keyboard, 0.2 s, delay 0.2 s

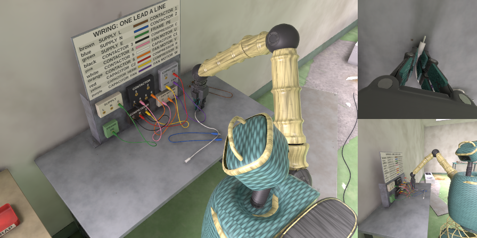R 107 1174 1238, 2 100 2, 75 0 -66, 11. Base. Camera 1193, 0 72 70, 100 0 0

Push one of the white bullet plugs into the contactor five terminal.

> d1 r26 x10
